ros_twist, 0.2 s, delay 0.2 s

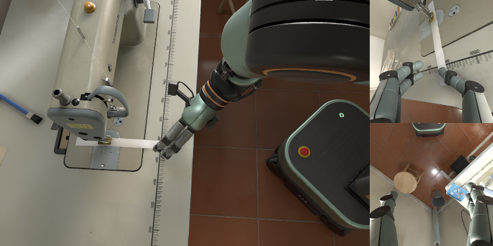R 623 2 1111, 0 0 -100, 0 100 0, 126, tips 0 -75 146, 12 74 147, -12 74 147. L 399 570 789, 10 78 -62, 39 -60 -70, 28, tips 0 22 144, 12 -23 147, -12 -23 147. Camera 229 630 1401, 28 -19 -94, -66 -75 -4

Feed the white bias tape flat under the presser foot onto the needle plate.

right_twist: {linear: {x: 0.000, y: 0.000, z: 0.000}, angular: {x: 0.00, y: 0.00, z: 0.00}}
right_gripper: {position: 0.126}
right_thumb: {thumb_x: 0.000, thumb_y: 0.000, thumb_z: 0.000}
right_index: {index_x: 0.000, index_y: 0.000, index_z: 0.000}
right_middle: {middle_x: 0.000, middle_y: 0.000, middle_z: 0.000}
left_twist: {linear: {x: 0.029, y: 0.029, z: 0.002}, angular: {x: 0.00, y: 0.00, z: -0.03}}
left_gripper: {position: 0.035}
left_thumb: {thumb_x: 0.000, thumb_y: 0.000, thumb_z: 0.000}
left_index: {index_x: 0.000, index_y: 0.000, index_z: 0.000}
left_middle: {middle_x: 0.000, middle_y: 0.000, middle_z: 0.000}
